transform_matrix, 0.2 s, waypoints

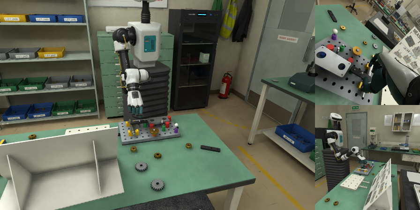R 480 -241 94, 0 0 -100, 98 -18 0, 23, tips 17 21 106, 16 73 108, 6 43 74, -10 41 65, -22 40 58. Base. Camera 1346 -558 624, -80 40 -45, 43 90 3
matrix: 0.175 0.984 -0.001 0.480 0.984 -0.175 0.002 -0.241 0.002 -0.001 -1.000 0.094; gripper: 0.023; thumb: 0.017 0.021 0.106; index: 0.016 0.073 0.108; middle: 0.006 0.043 0.074; ring: -0.010 0.041 0.065; little: -0.022 0.040 0.058
base: 0.000 0.000 0.000

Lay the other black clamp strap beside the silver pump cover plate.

matrix: 0.187 0.982 -0.002 0.480 0.982 -0.187 -0.004 -0.241 -0.004 -0.001 -1.000 0.094; gripper: 0.024; thumb: 0.017 0.020 0.107; middle: 0.006 0.044 0.074; ring: -0.010 0.040 0.065; little: -0.021 0.040 0.058
base: 0.000 0.000 -0.001
